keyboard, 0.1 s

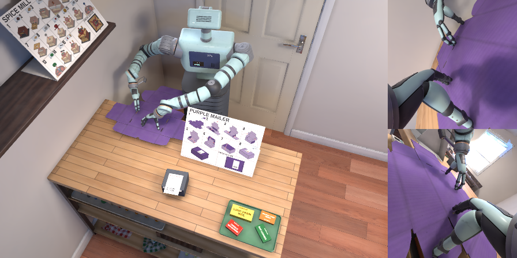R -409 1547 1414, 2 98 -18, 12 -18 -98, 81, tips 11 -9 104, 18 89 104, 3 89 105. L -309 1535 1225, -13 95 -30, 94 1 -35, 81, tips 12 11 103, 17 -89 104, 3 -90 105. Base. Camera 2446, -2 79 62, 100 3 0

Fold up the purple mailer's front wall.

R> a2 r3 L> index 1 -1 0
